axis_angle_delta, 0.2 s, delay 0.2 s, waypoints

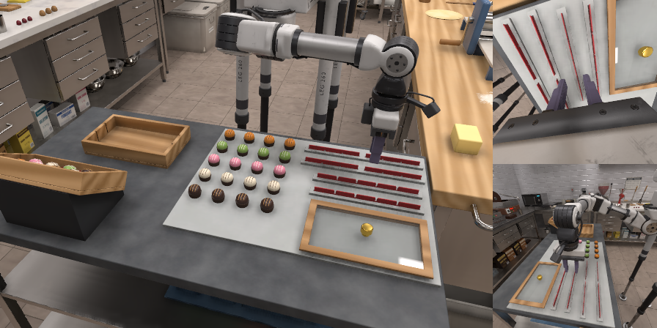R 629 376 110, 0 -1 -100, 100 9 0, 32. Base. Camera 1403 371 603, -75 -30 -59, -37 93 0

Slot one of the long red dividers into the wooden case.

position: 0.0 0.0 -1.0; rotation: 0.80 -0.42 0.42 0.2; gripper: 1.6
base: 0.0 0.0 0.0
